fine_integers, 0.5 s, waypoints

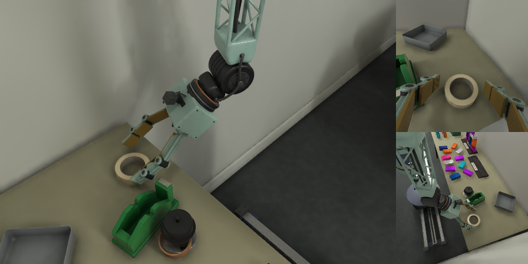R 779 397 52, 32 68 -66, 90 -43 0, 118. Camera 241 676 742, 51 -48 -71, -69 -73 0
77900,39728,5200,-21291,-13415,-9662,11826

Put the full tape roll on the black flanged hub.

78031,40158,3000,-21236,-13416,-9767,11832
